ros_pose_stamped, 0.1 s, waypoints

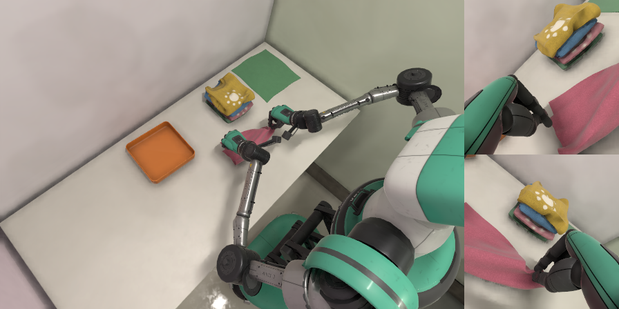R 488 -206 72, 16 -2 -99, 98 -7 16, 0, tips 14 38 125, 17 51 126, 7 45 63, -10 43 56, -22 42 51. L 525 -17 68, 16 -4 -99, -96 23 -16, 0, tips 8 -54 118, 20 -33 118, 6 -46 63, -10 -43 56, -22 -42 51. Base. Camera 231 420 992, 26 -39 -88, -71 -69 10
right_pose: {position: {x: 0.4877, y: -0.2055, z: 0.0716}, orientation: {x: 0.731, y: 0.677, z: 0.051, w: 0.064}}
right_gripper: {position: 0.0000}
right_thumb: {thumb_x: 0.0142, thumb_y: 0.0384, thumb_z: 0.1254}
right_index: {index_x: 0.0167, index_y: 0.0512, index_z: 0.1256}
right_middle: {middle_x: 0.0067, middle_y: 0.0448, middle_z: 0.0628}
right_ring: {ring_x: -0.0104, ring_y: 0.0426, ring_z: 0.0560}
right_little: {little_x: -0.0218, little_y: 0.0415, little_z: 0.0511}
left_pose: {position: {x: 0.5252, y: -0.0173, z: 0.0676}, orientation: {x: -0.617, y: 0.783, z: -0.063, w: 0.050}}
left_gripper: {position: 0.0000}
left_thumb: {thumb_x: 0.0084, thumb_y: -0.0540, thumb_z: 0.1184}
left_index: {index_x: 0.0199, index_y: -0.0331, index_z: 0.1179}
left_middle: {middle_x: 0.0064, middle_y: -0.0455, middle_z: 0.0628}
left_ring: {ring_x: -0.0101, ring_y: -0.0433, ring_z: 0.0559}
left_little: {little_x: -0.0218, little_y: -0.0417, little_z: 0.0505}
base: {forward: 0.0000, left: 0.0000, turn_left: 0.000}

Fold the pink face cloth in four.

right_pose: {position: {x: 0.4754, y: -0.2012, z: 0.0672}, orientation: {x: 0.740, y: 0.668, z: 0.047, w: 0.062}}
right_gripper: {position: 0.0001}
right_thumb: {thumb_x: 0.0193, thumb_y: 0.0742, thumb_z: 0.1079}
right_index: {index_x: 0.0236, index_y: 0.0183, index_z: 0.1064}
right_middle: {middle_x: 0.0067, middle_y: 0.0449, middle_z: 0.0627}
right_ring: {ring_x: -0.0106, ring_y: 0.0430, ring_z: 0.0558}
right_little: {little_x: -0.0214, little_y: 0.0415, little_z: 0.0511}
left_pose: {position: {x: 0.5206, y: -0.0168, z: 0.0628}, orientation: {x: -0.607, y: 0.791, z: -0.061, w: 0.045}}
left_gripper: {position: 0.0005}
left_thumb: {thumb_x: 0.0184, thumb_y: -0.0710, thumb_z: 0.1103}
left_index: {index_x: 0.0227, index_y: -0.0202, index_z: 0.1095}
left_middle: {middle_x: 0.0064, middle_y: -0.0449, middle_z: 0.0628}
left_ring: {ring_x: -0.0101, ring_y: -0.0437, ring_z: 0.0554}
left_little: {little_x: -0.0211, little_y: -0.0409, little_z: 0.0512}
base: {forward: -0.0007, left: -0.0001, turn_left: 0.000}
